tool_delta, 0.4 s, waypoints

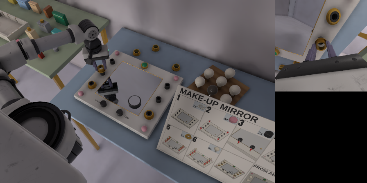R -222 707 616, 0 100 1, -99 0 -15, 33. Base. Camera 787, -5 83 55, 100 6 0

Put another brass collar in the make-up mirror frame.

R502500508500500500467
